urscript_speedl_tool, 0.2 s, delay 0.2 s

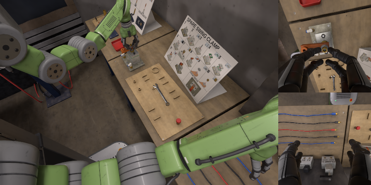R 233 547 118, 0 100 0, -46 0 89, 126, tips 18 -74 147, 18 74 147, -18 74 147, -18 -74 147. L -141 674 794, 0 100 0, 96 0 27, 16, tips 19 15 146, 18 -17 146, -18 -10 145, -18 10 144. Base. Camera 817, -11 83 54, 99 14 0

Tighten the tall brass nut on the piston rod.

speedl(in_tool([0.000, 0.000, 0.000, 0.00, 0.00, 0.00]), a=5) # right
rq_move(0) # right
set_thumb([0.000, 0.000, 0.000]) # right
set_index([0.000, 0.000, 0.000]) # right
set_middle([0.000, 0.000, 0.000]) # right
set_ring([0.000, 0.000, 0.000]) # right
speedl(in_tool([0.007, 0.042, -0.001, 0.00, 0.00, -2.24]), a=5) # left
rq_move(220) # left
set_thumb([0.000, 0.000, 0.000]) # left
set_index([0.000, 0.000, 0.000]) # left
set_middle([0.000, 0.000, 0.000]) # left
set_ring([0.000, 0.007, 0.000]) # left
set_base([0.000, 0.000, 0.00])
